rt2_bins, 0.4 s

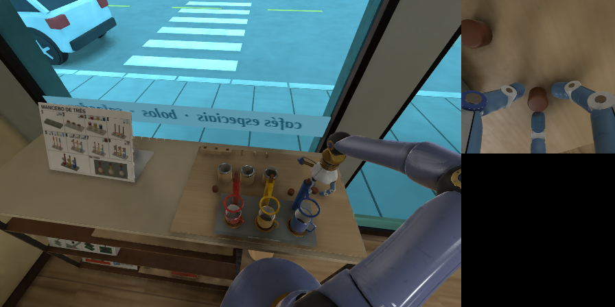R 509 -123 30, -1 0 -100, 53 -84 -1, 38, tips 0 -27 147, 23 14 146, -24 14 146. Base. Camera 20 161 698, 69 9 -72, 12 -99 0

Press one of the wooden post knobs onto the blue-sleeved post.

0 128 128 128 128 128 128 224 128 138 128 120 124 128 136 124 128 128 128 128
